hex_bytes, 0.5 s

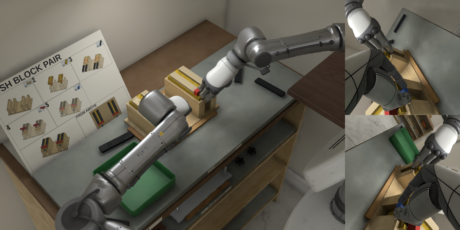R 111 1011 996, -25 93 26, -72 0 -69, 2, tips 16 37 134, 17 64 135, 7 47 80, -11 43 71. L -12 1011 879, -24 94 25, -72 0 -69, 2, tips 16 -37 134, 17 -64 136, 7 -47 80, -11 -44 71. Base. Camera 1127, -1 74 67, 100 1 0

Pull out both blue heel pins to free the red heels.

8477FF7E6800800800FED8048607E38097A37E08018037B98008007CA84D7FF7E8800800800FF780F7907DE8198647E28017FE7B88007FF7BC800800800
